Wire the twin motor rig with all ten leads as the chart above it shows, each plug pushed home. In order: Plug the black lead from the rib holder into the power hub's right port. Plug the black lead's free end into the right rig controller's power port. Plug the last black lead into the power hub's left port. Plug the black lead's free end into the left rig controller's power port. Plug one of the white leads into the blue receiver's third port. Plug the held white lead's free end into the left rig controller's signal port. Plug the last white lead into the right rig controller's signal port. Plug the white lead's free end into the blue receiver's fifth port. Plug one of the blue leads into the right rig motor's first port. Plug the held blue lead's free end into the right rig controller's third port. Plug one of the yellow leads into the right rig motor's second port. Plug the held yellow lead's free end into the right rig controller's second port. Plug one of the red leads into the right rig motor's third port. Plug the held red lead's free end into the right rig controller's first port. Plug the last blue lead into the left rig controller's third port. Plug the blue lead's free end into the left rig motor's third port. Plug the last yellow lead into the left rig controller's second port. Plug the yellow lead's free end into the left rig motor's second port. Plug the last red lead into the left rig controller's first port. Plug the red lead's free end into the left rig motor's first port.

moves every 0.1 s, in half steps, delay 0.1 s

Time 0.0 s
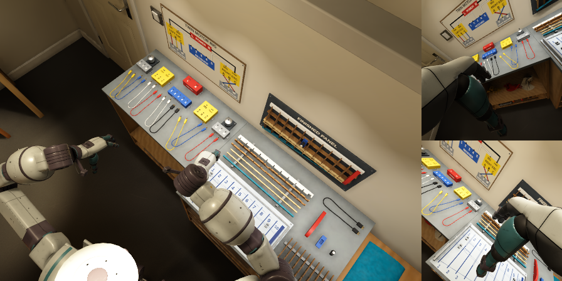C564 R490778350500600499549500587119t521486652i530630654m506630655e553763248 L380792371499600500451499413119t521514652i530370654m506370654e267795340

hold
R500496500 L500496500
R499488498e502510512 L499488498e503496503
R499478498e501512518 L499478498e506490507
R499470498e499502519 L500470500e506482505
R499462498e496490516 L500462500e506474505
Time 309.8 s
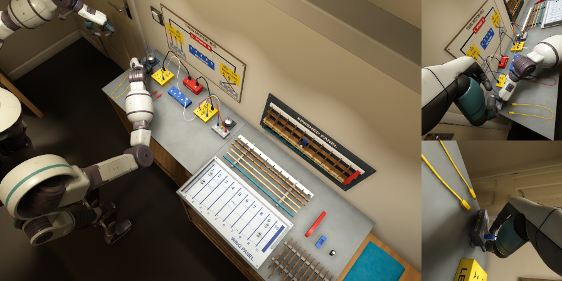C564 R396846545543566562428483567013t521535653i523583654m509554584e406828385 L360773529499600499400499498007t524462634i527422636m509445593e230749503

Ri500499500m500500503
R494494495i500499500m500500503
R485484486m500500503
R476470470
R470458455
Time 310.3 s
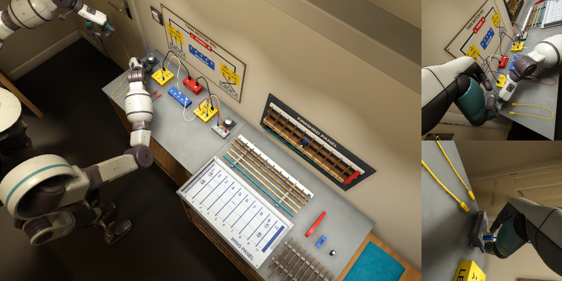C564 R394843543542566562428483567014t521534653i523582655m509554592e406830383 L360773529499600499400499498007t524462634i527422636m509445593e230749503

R469448438m500501501e499528463
R474444420 Le500494500
R485446408
R505446405
R523454401e562498434
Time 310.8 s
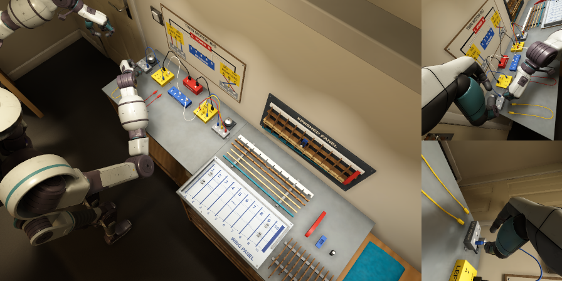C564 R388829523543565562428483567014t521534653i523582655m509554593e410836369 L359773529499600499400499498007t524462634i527422636m509445593e230749502

R536460404498500499500e583478427
R544462403e578476425 L501508498500504500500
R549462404498500499500e561482425 L498524492500508500500
R548466402 L493546485500514500500
R547462405498500499500 L490558480500520500500
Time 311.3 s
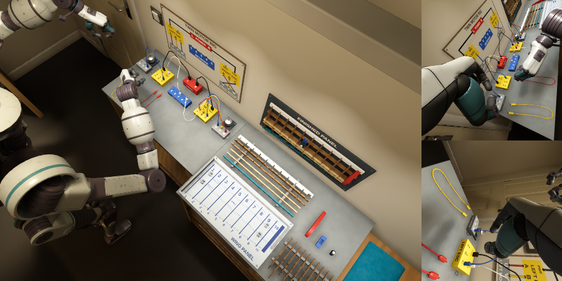C564 R399818497543565562428484567014t521534653i523582655m509554593e427832349 L359777528499600499400499502007t524462634i527422636m509445593e228750502

R547464405 L488576474500524500500
R549464404496500499500 L487590470500528500500
R546466411 L486596467500530500500e485518492
R541470421 L486598467500532500500e492520494
R533476436 L486598467500532500500e494522495
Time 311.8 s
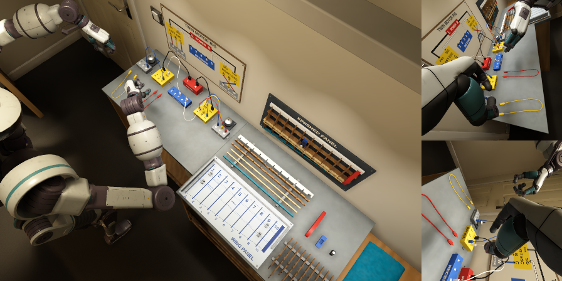C564 R410808473544566561428486568014t521534653i523582655m509554593e439826328 L356799520499600500404499527007t524462634i527422636m509445593e224755500

R526482453 L486600467500532500500e501524498
R516490470498500499500 L485598469501532502500e501524498
L485598469499530502500e504524499
L487600470498528501500
L491602476500524500500
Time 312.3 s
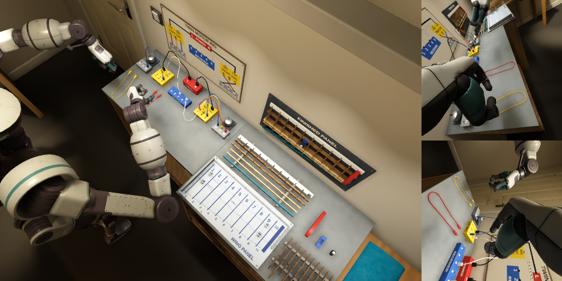C564 R415805463544566560428487568014t521534653i523582655m509554593e443823321 L352825511498600500415499553007t524462634i527422636m509445593e225762499

L492594481500518500500
L495584491500510500500
L499566496
L501548498
L500528500
